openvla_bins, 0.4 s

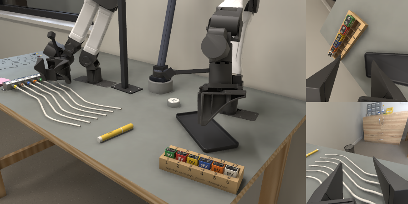R -403 -128 1083, -17 54 -83, -99 -12 12, 75. L 123 46 727, -3 100 -3, 6 3 100, 75. Camera 429, 0 -92 -40

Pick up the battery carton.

128 128 128 128 128 128 255 118 149 99 148 186 56 255
